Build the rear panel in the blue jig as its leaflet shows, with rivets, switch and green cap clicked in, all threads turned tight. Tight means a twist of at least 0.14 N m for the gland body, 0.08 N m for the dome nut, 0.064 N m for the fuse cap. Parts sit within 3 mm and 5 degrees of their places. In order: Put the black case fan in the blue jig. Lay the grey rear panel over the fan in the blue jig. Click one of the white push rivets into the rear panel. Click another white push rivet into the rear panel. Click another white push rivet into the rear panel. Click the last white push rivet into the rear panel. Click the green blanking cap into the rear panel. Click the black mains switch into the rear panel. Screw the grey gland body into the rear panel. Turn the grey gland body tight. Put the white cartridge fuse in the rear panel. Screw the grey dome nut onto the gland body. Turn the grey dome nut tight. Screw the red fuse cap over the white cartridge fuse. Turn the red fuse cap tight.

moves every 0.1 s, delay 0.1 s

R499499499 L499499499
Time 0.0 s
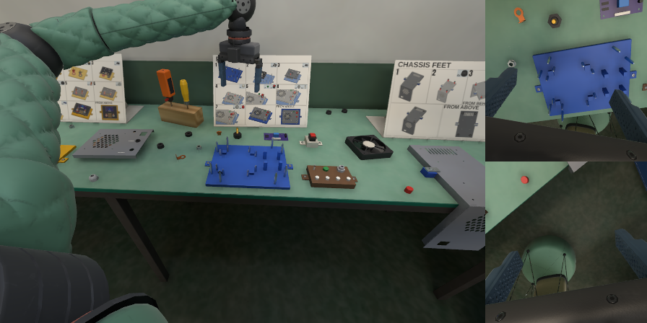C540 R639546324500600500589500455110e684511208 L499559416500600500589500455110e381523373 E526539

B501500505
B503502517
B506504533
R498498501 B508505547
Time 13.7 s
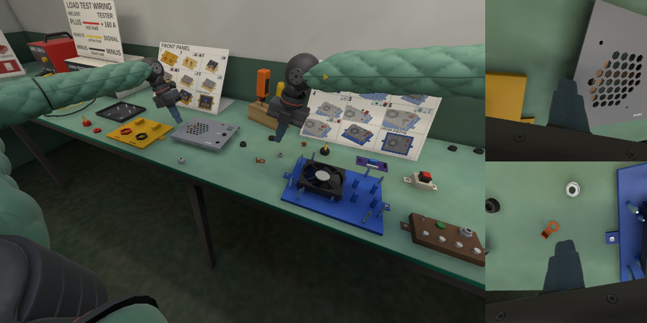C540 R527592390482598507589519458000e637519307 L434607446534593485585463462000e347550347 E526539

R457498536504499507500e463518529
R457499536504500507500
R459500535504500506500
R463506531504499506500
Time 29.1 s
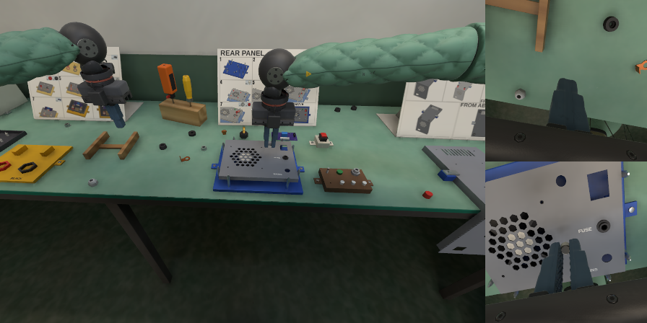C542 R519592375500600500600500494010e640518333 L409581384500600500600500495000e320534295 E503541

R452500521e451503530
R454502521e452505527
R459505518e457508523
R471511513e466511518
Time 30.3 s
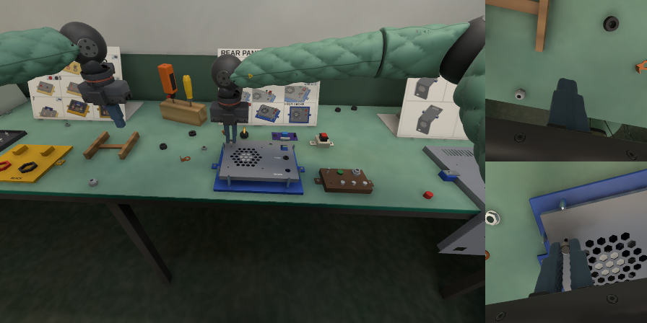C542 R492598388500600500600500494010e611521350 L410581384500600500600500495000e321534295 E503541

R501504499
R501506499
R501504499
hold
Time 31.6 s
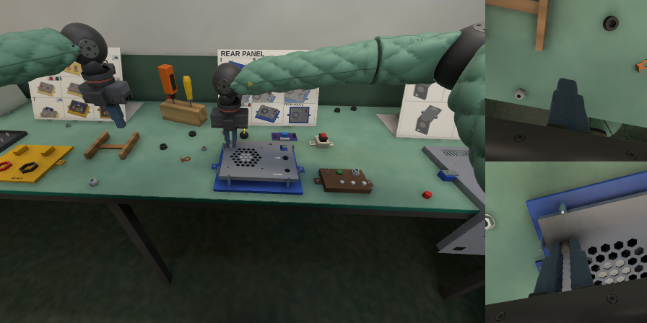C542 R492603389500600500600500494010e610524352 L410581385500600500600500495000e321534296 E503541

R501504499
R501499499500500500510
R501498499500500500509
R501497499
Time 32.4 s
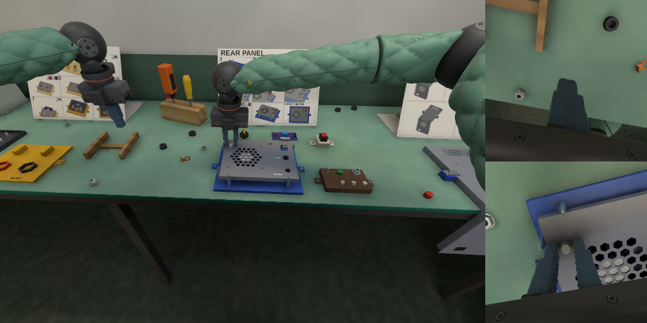C542 R492602388500600500600500494019e611524351 L410581384500600500600500495000e321534295 E503541

R509480496e505492496
R519480491e514491492
R533484485e529495486
R543490481e538500482
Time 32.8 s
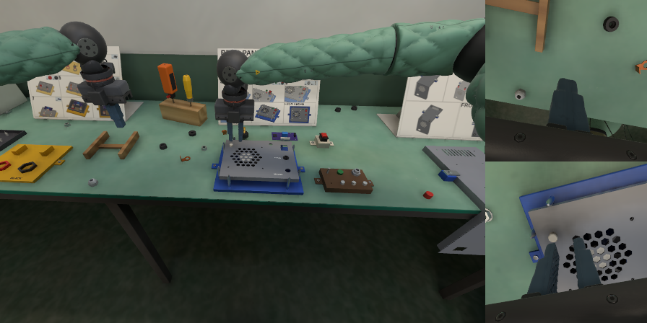C542 R497595385500600500600500494019e615519348 L410581384500600500600500495000e321534295 E503541

R549495479e543503478
R550498478e543504476
R549499479e543505474
R550499479e543508472
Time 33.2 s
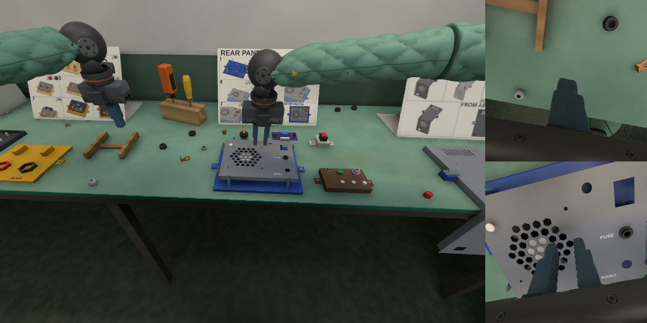C542 R517593377500600500600500494019e633519338 L409581384500600500600500495000e320534295 E503541

R551499478e543508469
R550499478e541507467
R549499478e540509465
R550499478e540511462
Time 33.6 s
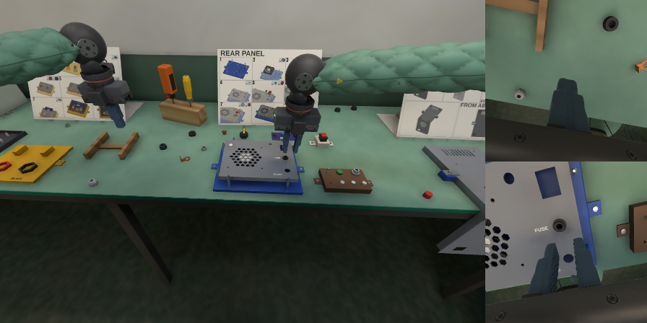C542 R539593368500600500600500494019e653521323 L409581385500600500600500495000e320534295 E503541

R550499479e538511460
R551499479500500500500e536511457
R549501479e533513457
R545504480e529515459
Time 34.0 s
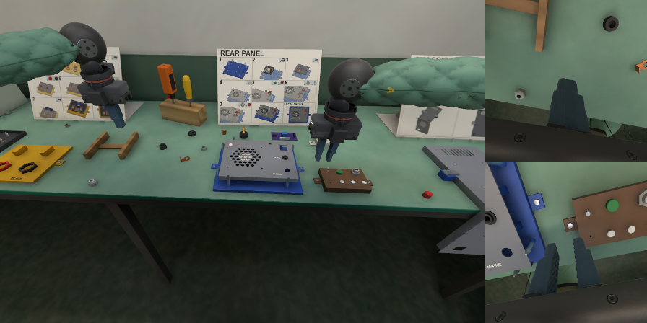C542 R560593359499600501600501494019e671525304 L409581385500600500600500495000e320534295 E503541

R535513485e519516471
R523522490e511516484
R512526495e505513495
R506526497
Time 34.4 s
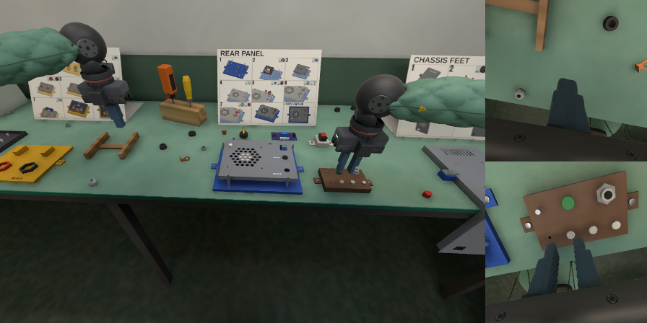C542 R573600353499600500600501494019e681531289 L409581385500600500600500495000e320534295 E503541

R502523498
R501517498
R500509498
hold
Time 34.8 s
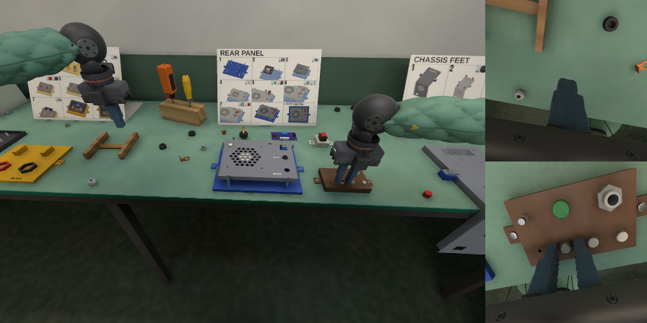C542 R575609353500600500600500494019e682536288 L409581385500600500600500495000e320534295 E503541

hold
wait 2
R501499500
R500499500
R500499500
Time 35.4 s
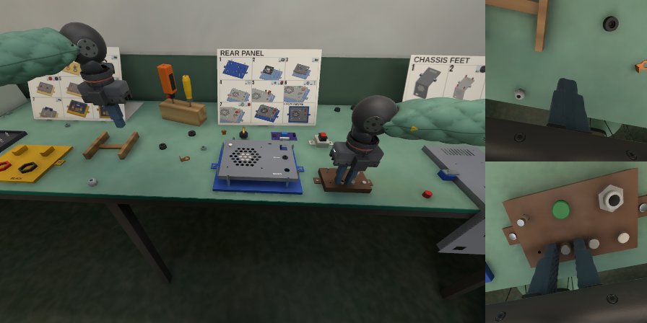C542 R575610353500600500600500494019e682536288 L409581385500600500600500495000e320534295 E503541

hold
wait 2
R500499499500500500481
hold
hold
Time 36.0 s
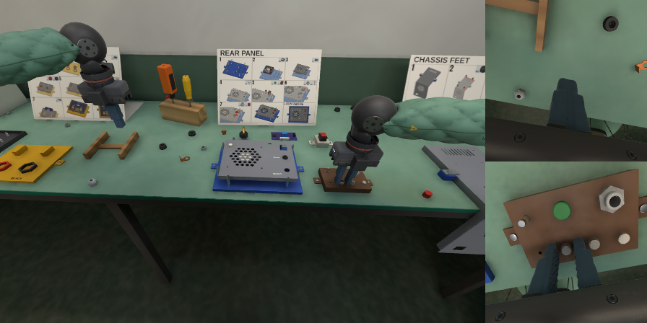C542 R574610353500600500600500494011e681536289 L409581385500600500600500495000e320534295 E503541

hold
R501497499
R501494499
R500490499
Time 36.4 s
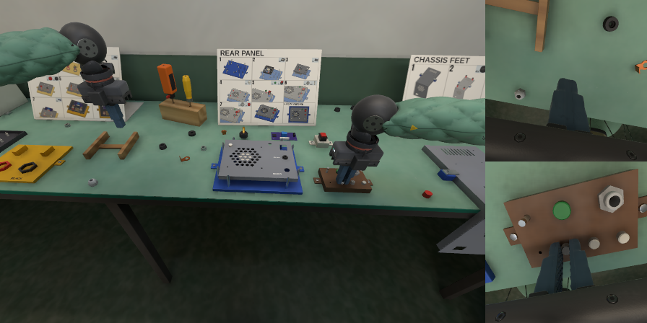C542 R574609353500600500600500494010e681536289 L409581385500600500600500495000e320534295 E503541

R500488499
R498483500
R493476500e494488508
R483471501e488483517
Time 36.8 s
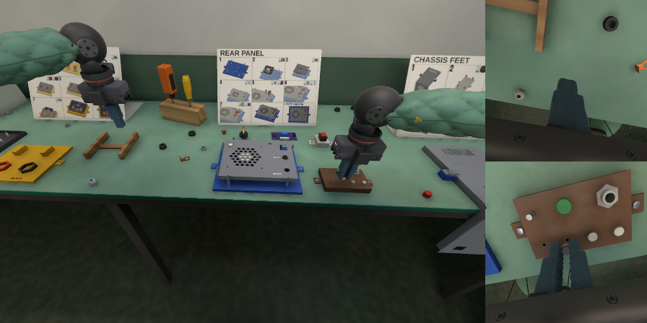C542 R573603353500600500600500494010e681534288 L409581385500600500600500495000e320534295 E503541

R470470502e480481529
R459476504e474480538
R452486505e466484546
R447494505e462488549
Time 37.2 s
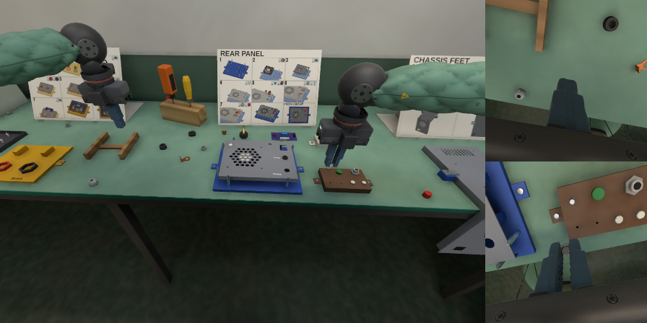C542 R556592355500600500600500494010e671524304 L409581385500600500600500495000e320534295 E503541

R446498505e460490548
R446499505e456491547
R446499505e454492545
R446499505e453494542
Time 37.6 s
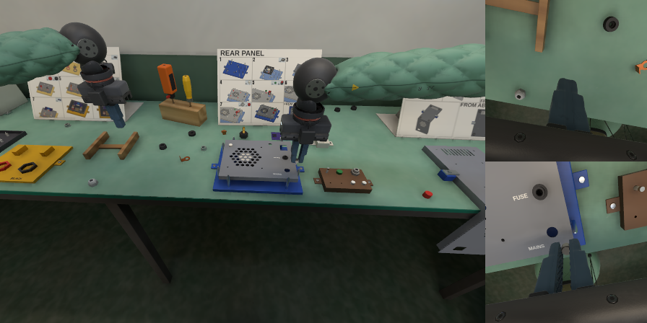C542 R536592358500600500600500494010e657520318 L409581385500600500600500495000e320534295 E503541

R445499504e451495540
R445499505e449496538
R447498505e449498534
R448500505e449500531
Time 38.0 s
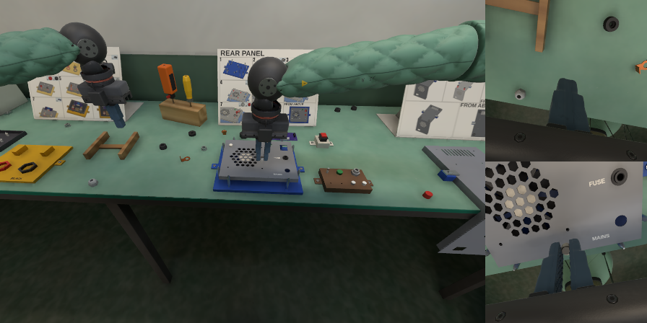C542 R512592360500600500600500494010e637516335 L409581385500600500600500495000e320534295 E503541

R449503505e448503529
R459508504e458506523
R474514501
R488513500
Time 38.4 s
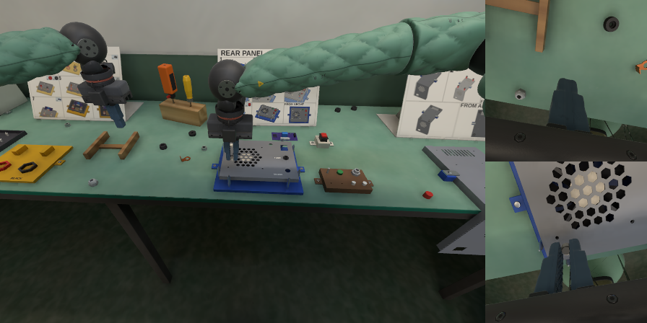C542 R492595362500600500600500494010e617515346 L410581384500600500600500495000e321534295 E503541

R497505500
R501500499
hold
hold
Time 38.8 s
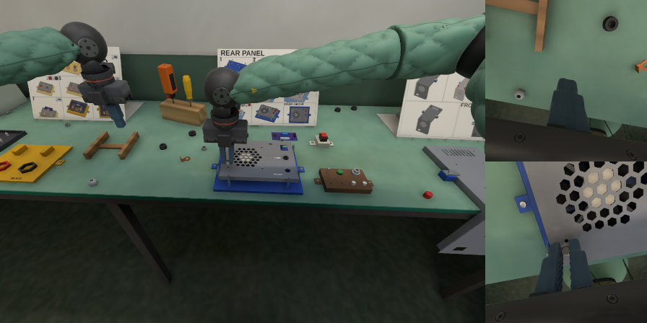C542 R490598362500600500600500494010e613517348 L410581384500600500600500495000e321534295 E503541

hold
hold
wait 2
R501500499
R501502499
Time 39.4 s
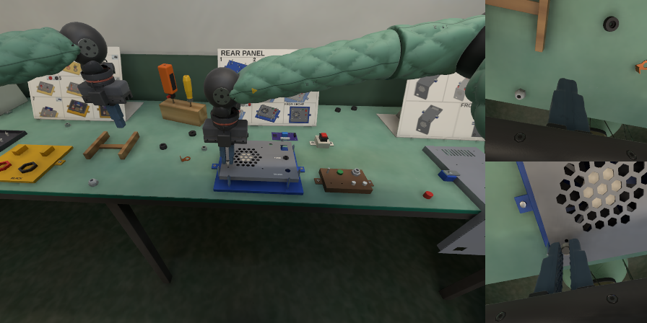C542 R490598363500600500600500494010e613518349 L410581384500600500600500495000e321534295 E503541

R501505499
R501507499
R501505499
hold
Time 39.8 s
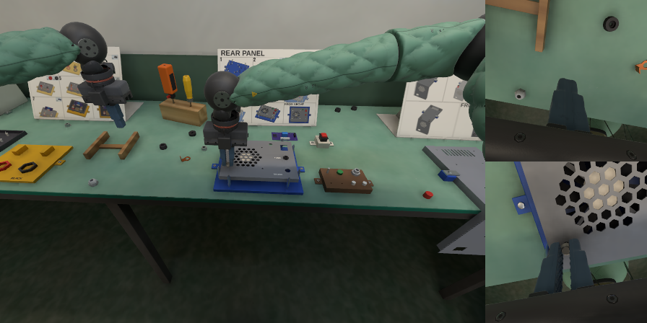C542 R490601363500600500600500494010e613519349 L410581384500600500600500495000e321534295 E503541

hold
hold
R501503499
R501508499
R501510499
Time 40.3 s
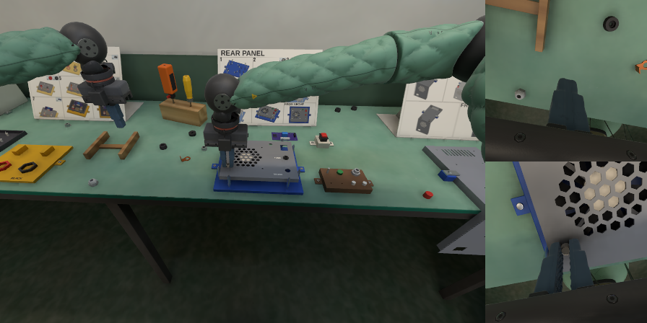C542 R490602363500600500600500494010e613520349 L410581384500600500600500495000e321534295 E503541

R501512499
R501513499
hold
hold
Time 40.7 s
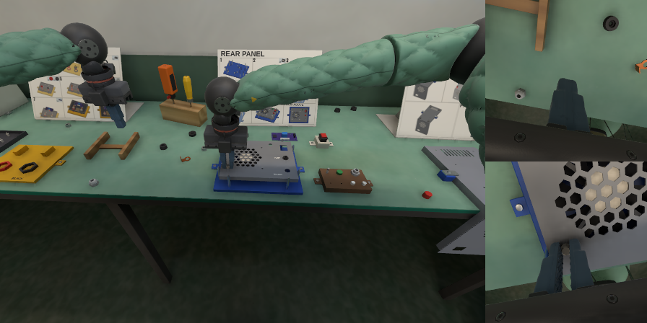C542 R490603363500600501600500494010e613521350 L409581385500600500600500495000e321534296 E503541

hold
R502505499
R502500499500500500510
R502499499500500500509
hold
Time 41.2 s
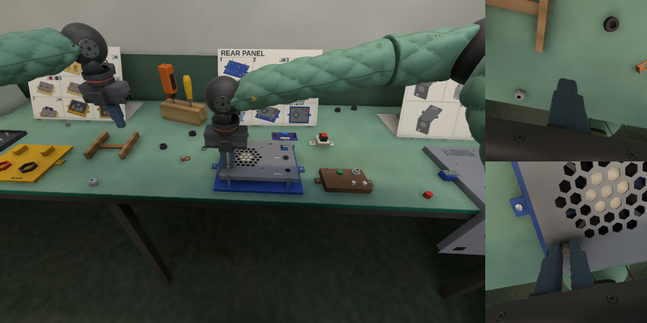C542 R491603363500600500600500494018e614521349 L410581385500600500600500495000e321534295 E503541

R501499498
R500497498
R500491499e495497501
R502485499e498494499
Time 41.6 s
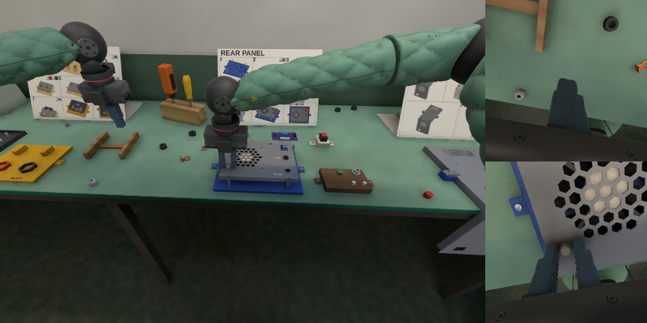C542 R490602363500600500600500494019e613521349 L410581384500600500600500495000e321534295 E503541

R510481498e508494495
R521480497e518494490
R535484495e531497484
R547489494e542502479
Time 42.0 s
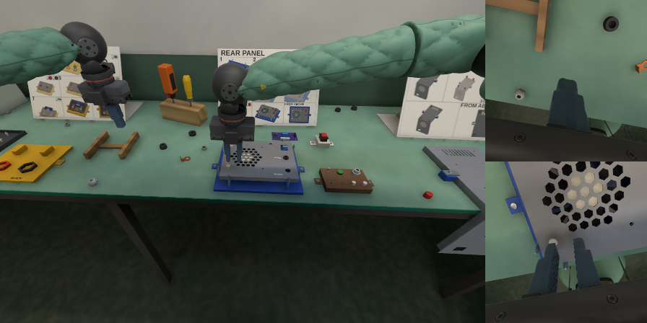C542 R496595362500600500600500494019e618516346 L410581384500600500600500495000e321534295 E503541

R555494494e548506474
R556498493e548508472
R556500493e546510470
R555499493e546510467
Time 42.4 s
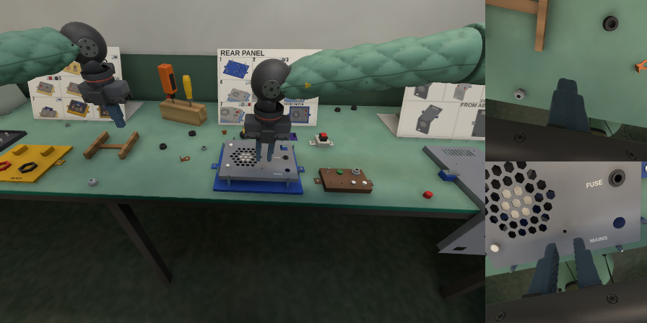C542 R519593359499600500600501494019e638517334 L409581384500600500600500495000e320534295 E503541

R555499493e545511464
R554498493e541511463
R554498493e538512462
R555499493e538513459
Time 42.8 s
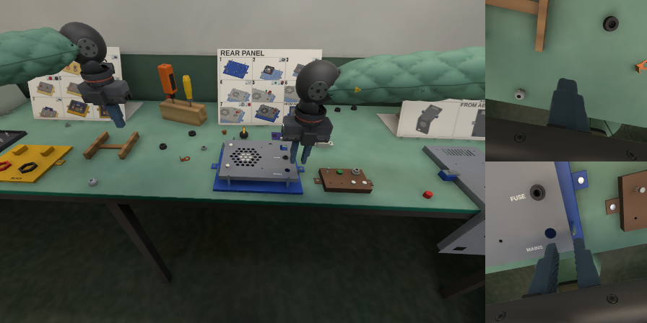C542 R542593357499600500600501494019e659521317 L409581385500600500600500495000e320534295 E503541

R555500493e536514457
R555500494e533513456
R555500494
R551502494
